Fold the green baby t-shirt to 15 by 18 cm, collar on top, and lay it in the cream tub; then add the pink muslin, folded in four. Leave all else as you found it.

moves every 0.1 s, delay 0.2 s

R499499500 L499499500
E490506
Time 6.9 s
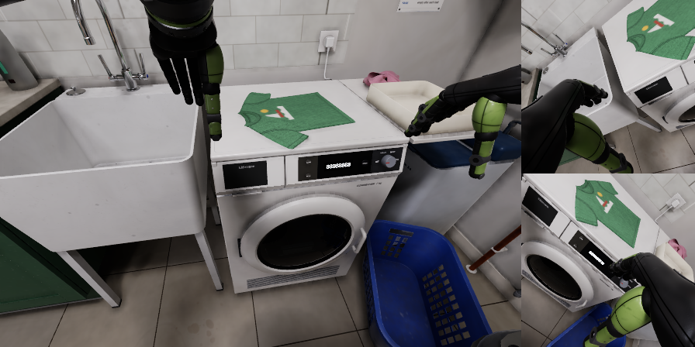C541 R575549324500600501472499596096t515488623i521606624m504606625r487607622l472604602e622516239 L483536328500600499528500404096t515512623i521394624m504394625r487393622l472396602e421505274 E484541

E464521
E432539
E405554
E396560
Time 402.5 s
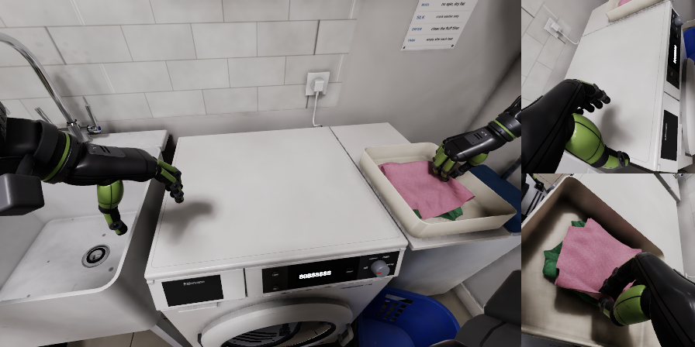C542 R629601361510599508400510503000t516541622i521556625m504557624r488552622l473554609e616540295 L457572308500600500429500429079t515500624i521406626m504406626r487405622l473408608e378539249 E482542

R501498499501500497500t499489501i500508500m500506500r500509500l500506500
R501498499501500497500m500505500r500506500l500507500
R500497498500500498500t500494500i500504500m500504500r500505500l500506500
R501497498500500498500t500496500i500503500m500504500r500504500l500505500
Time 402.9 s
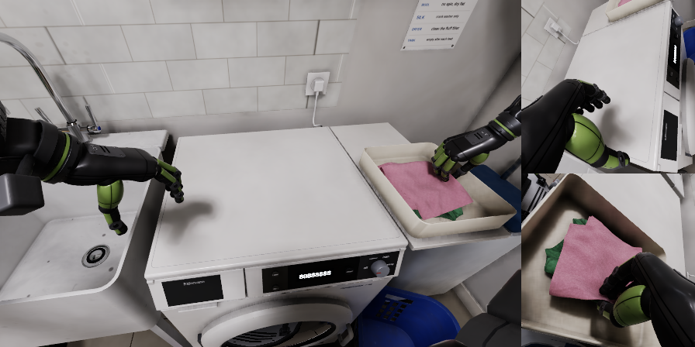C542 R630601361513599509401513503012t515534624i521561626m504561625r488561622l472562609e616540294 L457572308500600500429500429079t515500624i521406626m504406626r487405622l473408608e377539249 E482542

Rt500495500i500505500m500505500r500505500l500505500
R500497498500500499500
R500496498t500497500i500503500m500503500r500503500l500503500
R500494499501500499500l500502500
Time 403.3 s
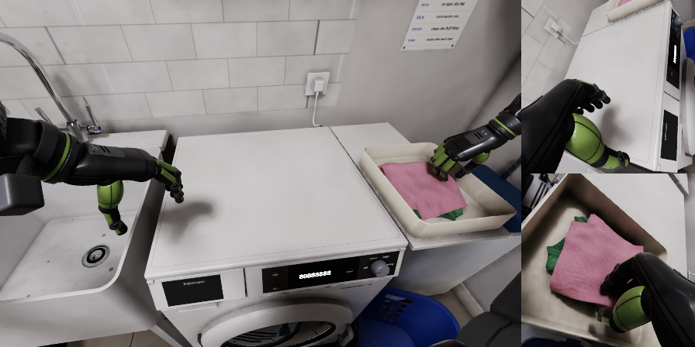C542 R630600361516598509401516503024t515527624i521566625m504566625r488567622l472569609e617539294 L457572308500600500429500429079t515500624i521406626m504406626r487405622l473408608e377539250 E482542

R500492499t500498500i500501500m500502500r500501500l500502500
R499489499i500501500m500501500
R500486499t500498500i500502500m500501500r500501500l500502500
R500484498m500501500l500501500
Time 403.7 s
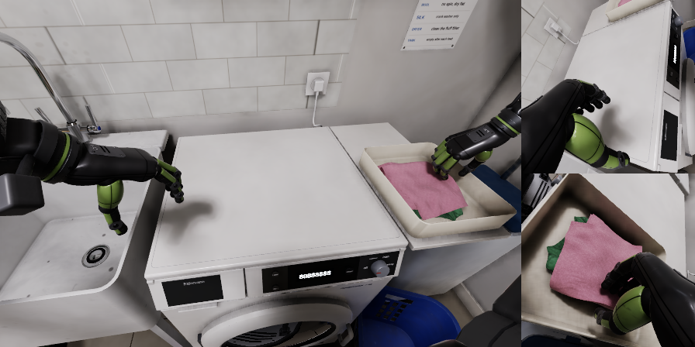C542 R631598361517598509401517503030t515525624i521569625m504570625r487570622l472572609e617538293 L457572308500600500429500429079t515500624i521406626m504406626r487405622l473408608e377539250 E482542

R499484498i500502500m500502500r500502500l500501500
R499483498i500501500m500501500l500501500
R499483499t500498500i500502500m500502500r500502500l500502500
R499484499
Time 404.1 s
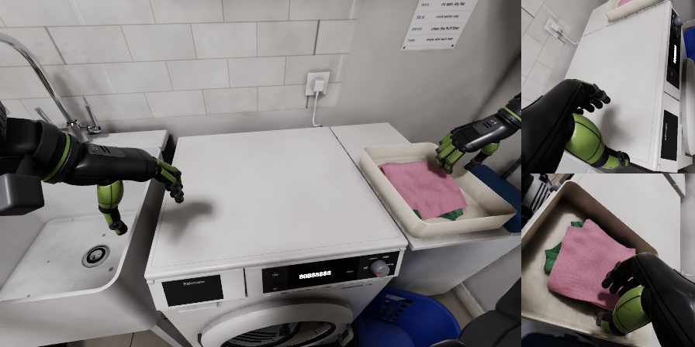C542 R631592361517598510401517503033t515523624i521571625m504571625r487571622l472573609e617536293 L457572308500600500429500429079t515500624i521406626m504406626r487405622l473408608e377539249 E482542

R499485498499501501500t500497500i500502500m500502500r500502500l500502500
R498484496499502502500
R498483496499503502500t501497500i500502500m500502500r500502500l500502500
R498483495499504502500
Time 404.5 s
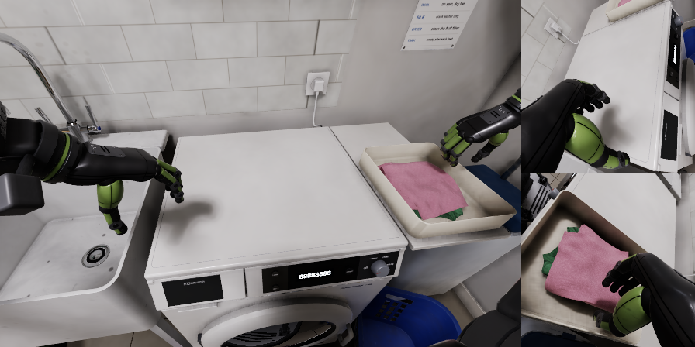C542 R631586361517598509401516504037t514521624i521573625m504573625r487573622l472575609e616534293 L457572308500600500429500429079t515500624i521406626m504406626r487405622l473408608e378539250 E482542

R497483494499505502500i500502500m500502500r500502500l500502500e504500493
R496483494499506503500
R497483494499506504500t500498500i500502500m500502500r500502500l500503500
R497483493499507504500
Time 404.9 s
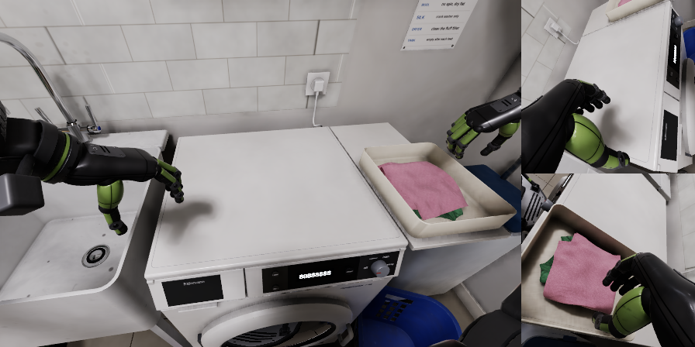C542 R630579359514599507401513509042t515518624i521575625m504575625r487575622l472577609e616532292 L457572308500600500429500429079t515500624i521406626m504406626r487405622l473408608e378539249 E482542

R496484493499507504500t500497501i500502500m500502500r500502500l500502500
R496484493498506503500
R496485493498506503500t500498500i500502500m500502500r500503500l500502500
R497486494499507504500
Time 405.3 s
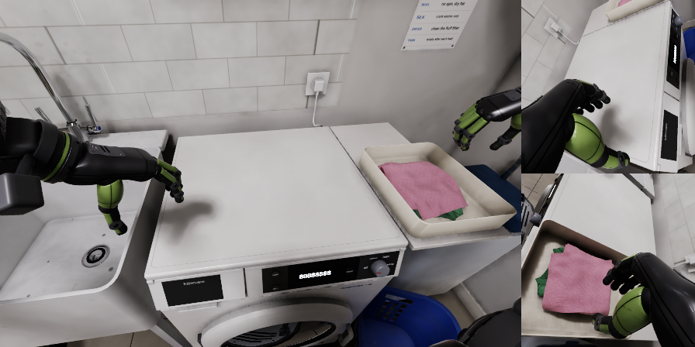C542 R629572357508600504402507519046t515516624i521577625m504577625r487577622l472580609e618531288 L457572308500600500429500429079t515500624i521406626m504406626r487405622l473408608e377539250 E482542

R497487493499506504500t500498500i500502500m500502500r500502500l500502500
R497488493499505503500
R497489495499505503500t500498500i500503500m500502500r500502500l500502500
R497491496499504502500m500502500
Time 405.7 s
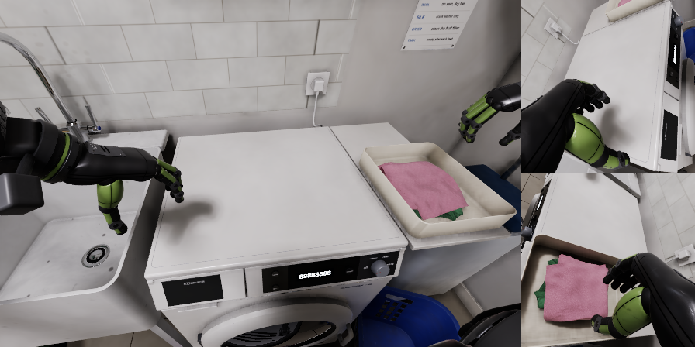C542 R627566355503600501404503528050t515514624i521579625m504579625r487580622l472582610e620531285 L457572308500600500429500429079t515500624i521406626m504406626r487405622l473408608e378539250 E482542

R498493496499503502500t500499500
R498496497500502501500
hold
hold
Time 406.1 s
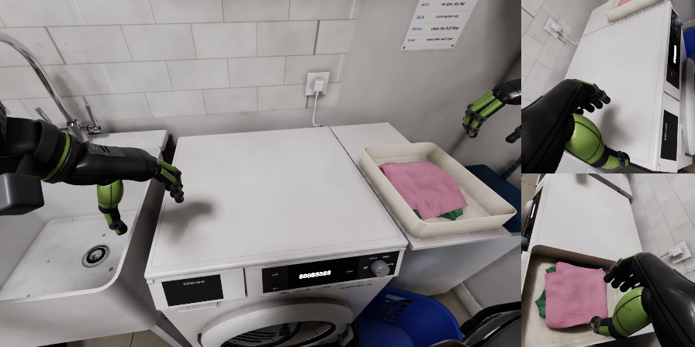C542 R626563353499600499406500534055t515512624i521582625m504582625r487582622l472584610e621531283 L457572308500600500429500429079t515500624i521406626m504406626r487405622l473408608e377539250 E482542

hold
R498497496500501500500t500497500i500502500m500503500r500503500l501503500 L499498498t500501500i500499500m500499500r500499500l500496498
R497496493t500495500i500505500m500505500r500505500l501505500 L499497496t500503500i500498500m500498500r500498500l500495498
R495494491500501500500 L499496494i500498500
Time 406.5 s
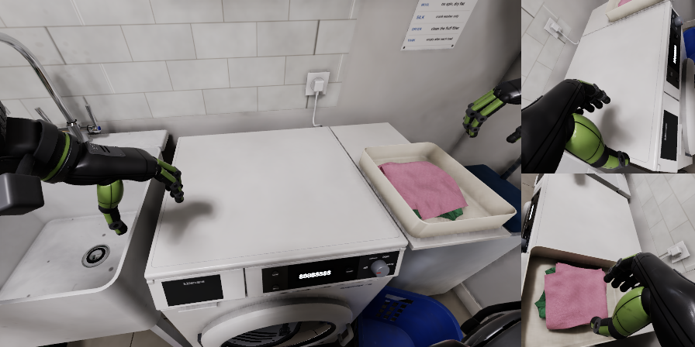C542 R626563353499600500406499535055t515512624i521582625m504582625r487582622l472584610e621531283 L457572308500600500429500429079t515500624i521406626m504406626r487405622l473408608e377539250 E482542

R494493489500502500500t500495500i500505500m500505500r500505500l500504499 L499495493t500503500i500497500m500497500r500497500l499495498
R493493488500502500500 L498495492i500498500
R493493488500502500500t500495500i500504500m500505500r500505500l500504499 L498495492t500502500i500498500m500497500r500497500l500498499
R493492486500502500500 L498494492
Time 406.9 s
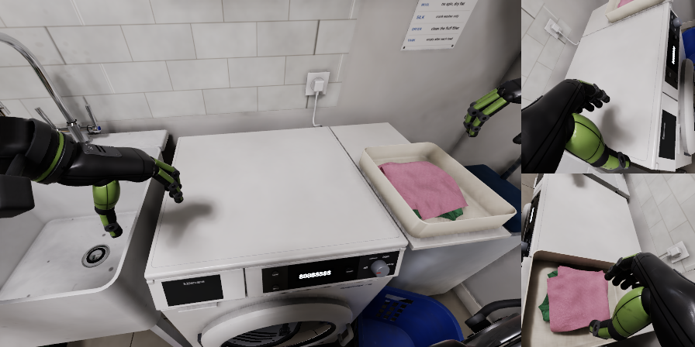C542 R625561350499600500407499538066t515507624i521587625m504587625r487587622l473590609e624534278 L457570306500600500429500429085t515504624i521403626m504403626r487403622l473403606e377538249 E482542

R492492486500502500500t500495500i500505500m500504500r500505500l500504498 L499494492t500502500i500498500m500498500r500498500l500498499
R493493489500502500500 L499495493
R494494492500502500500 L499496495
R495495493l499503499e498517508 L498496496
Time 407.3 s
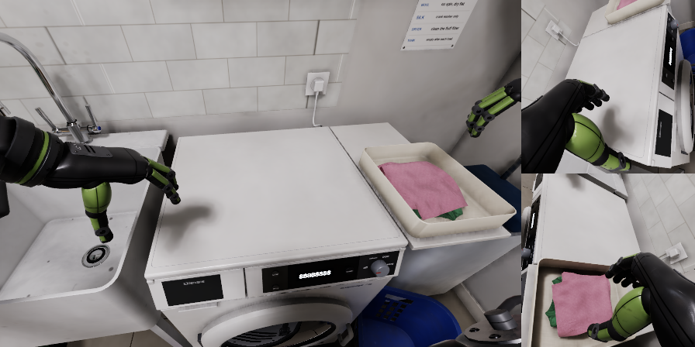C542 R622558344499600500409499541076t515502625i521592625m504592625r487593622l473592608e627544276 L456568303500600500429500429090t515506624i521401626m504401626r487400622l473402605e376538247 E482542

R495496493499501500500t500499500i499501500m500502500r500501500l499504498e500507500 L498497496t500501500i500499500m500499500r500499500l500498499e499500499
R496496491499502500500t500498500i499502500m500503500r500502500l499505498e502504496 L499497496e499495497
R497496491500502500500i500502500e502503495 L499496495e499495497
R498495491e503504494 L499497495
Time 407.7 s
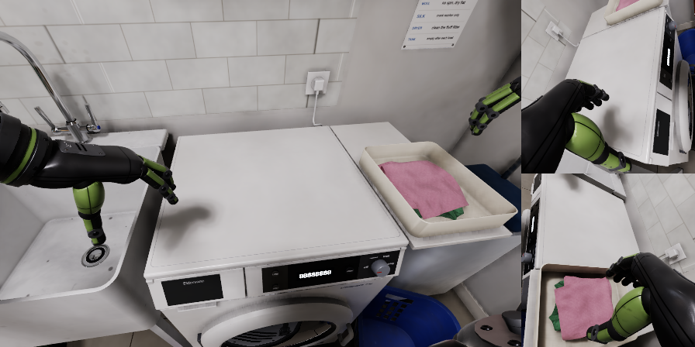C542 R620555341499600499410499543080t515499624i521595625m504594625r487595622l473594607e626551278 L456566301500600500429500429093t514507624i521399626m504400626r487399622l472400605e376537245 E482542

R497495491500502500500e503503494 L499498496
R496494491500502500500t500497500i500502500m500503500r500503500l500502499e502501493 L499496496t501501500i500499500m500498500r500498500e501498500
R495493489500502500500e503501492 L498495494e501500500
R494493487500502500500t500496500i500504500m500504500r500504500l500503498e503502491 L498495492t500502500i500498500m500497500r500497500l500499499e499499495
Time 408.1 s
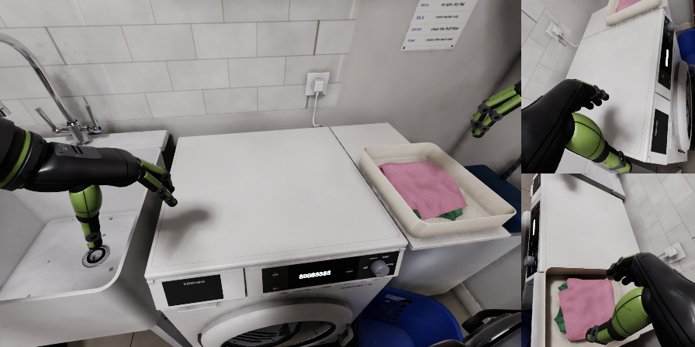C542 R619555338499600499411500545084t515497624i521597625m504596625r487597622l472598606e627554276 L456566300500600500429500429094t514508624i521399626m504399626r487399622l472399604e376536244 E482542

R493491487500502500500e503502492 L498494492
R493492488500502500500t501496499i500504500m500504500r500505499l500504498e503502492 L498494493t500502499i500498499m501498499r500498500l500498499
R494493489500502500500e503501492 L499495494l499496498
R495495491500502500500t500496499i500504499m501505500r500505500l499506497e503502493 L499497495t500502499i500496499m500498500r501498500l499496498
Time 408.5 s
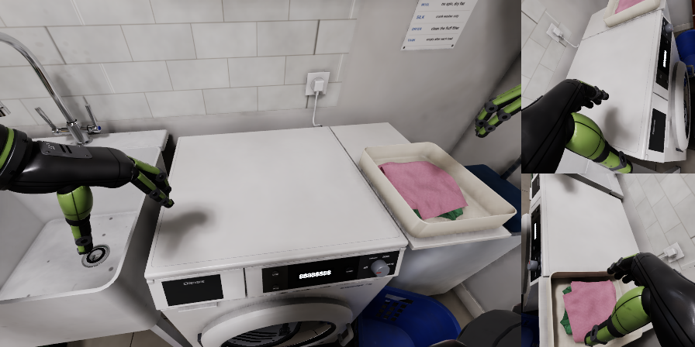C542 R617552334499600499412500548093t515493624i521601625m504601625r487601622l473598606e628554273 L456564297500600500429500429096t515510624i521398625m503396626r487396622l473400605e375535242 E482542

R496495493500502500500e502501495 L499497496
R497496495m500502500l500502499 L499497497r500499500
R498498497 L499498498t500501500
hold
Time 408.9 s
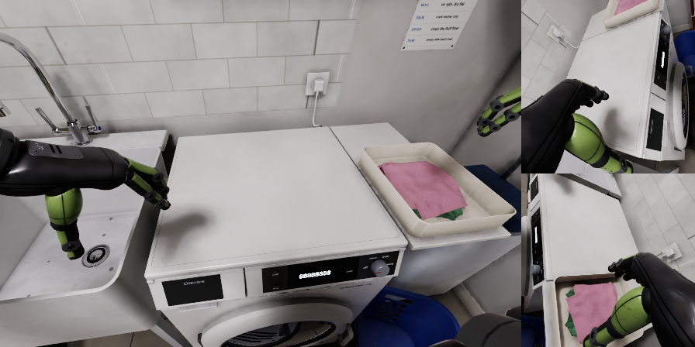C542 R615550330499600500414500551096t515488623i521606624m504606626r487607622l472604602e629555270 L456562295500600500429500429096t515511623i521397625m504394625r488393622l472396603e375535241 E482542

hold
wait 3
L498500500
R498498500
hold
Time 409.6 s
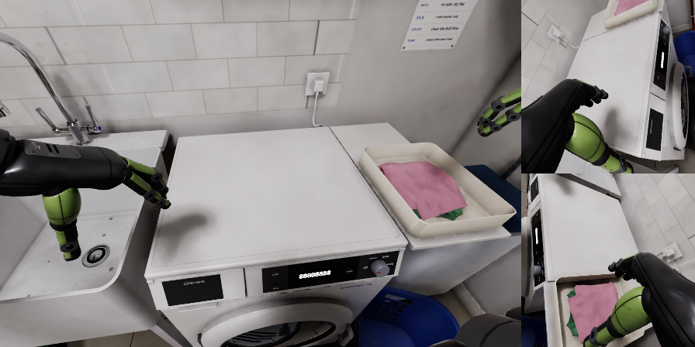C542 R615550329499600499414500551096t515488623i521606624m504606626r487607622l472604602e629555269 L456562295500600500429500429096t515512623i521396625m504394625r487393622l472396602e375535241 E482542

hold
hold
hold
hold
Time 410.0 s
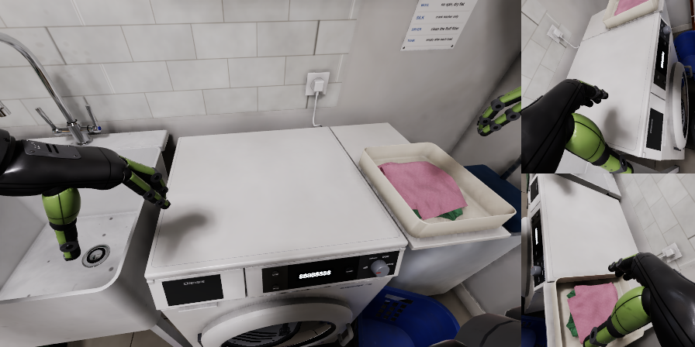C542 R614550329499600499414500551096t515488623i521606624m504606626r487607622l472604602e629555270 L455562295500600500429500429096t515512623i521396625m504394625r487393622l472396602e375535241 E482542

hold
hold
hold
hold
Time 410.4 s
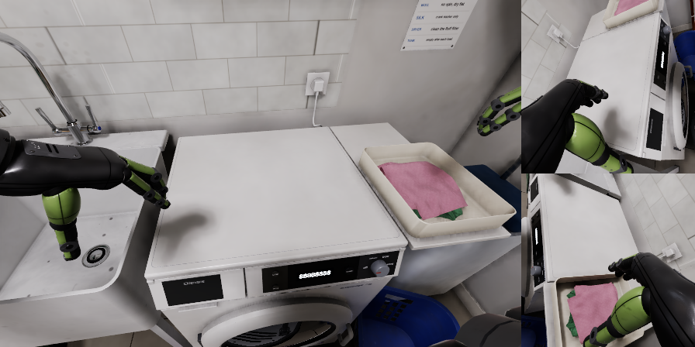C542 R614550329499600500414500551096t515488623i521606624m504606626r487607622l472604602e629555270 L455562295500600500429500429096t515512623i521396625m504394625r487393622l472396602e375535241 E482542

hold
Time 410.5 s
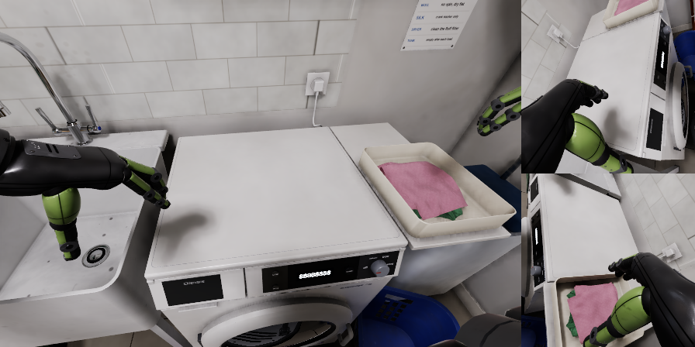C542 R614550329499600500414500551096t515488623i521606624m504606626r487607622l472604602e629555270 L455562295500600500429500429096t515512623i521396625m504394625r487393622l472396602e375535241 E482542

hold
hold
hold
hold
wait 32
done
